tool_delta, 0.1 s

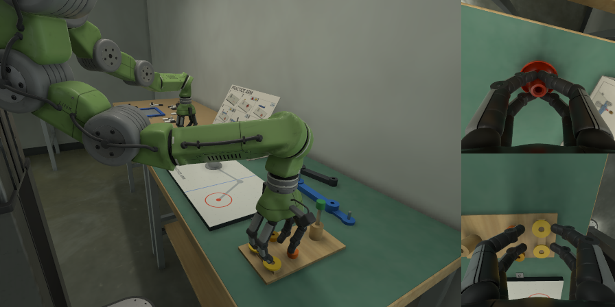R 105 402 454, 0 100 0, -88 0 -48, 41, tips 18 -28 147, 18 28 147, -18 28 147, -18 -28 147. L -220 419 1324, 0 100 1, 78 0 63, 0, tips 20 6 144, 18 -8 144, -18 -7 144, -18 9 144. Base. Camera 461, 1 38 93, 100 -2 0

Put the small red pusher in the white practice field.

R500500500500500500501i500500500m500500500r500500500 L500500482t498493496i500515493m500514493r500484493 B500500500
